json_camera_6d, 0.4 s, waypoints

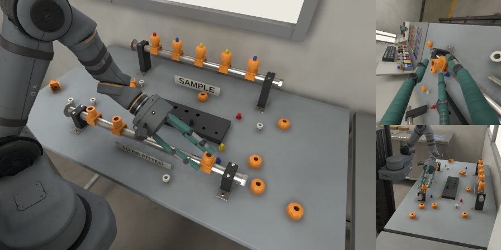R 40 79 639, 78 62 7, -61 78 -16, 54. Base. Camera 600, 1 -70 -71
{"arm": {"position": [0.040, 0.079, 0.639], "rotation": [0.151, -0.082, -0.985, -0.608, 0.778, -0.158], "gripper": 0.054}, "base": [0.000, 0.000, 0.000]}

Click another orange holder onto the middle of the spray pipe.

{"arm": {"position": [0.030, 0.050, 0.633], "rotation": [0.189, -0.073, -0.979, -0.620, 0.765, -0.176], "gripper": 0.054}, "base": [0.000, 0.000, 0.000]}
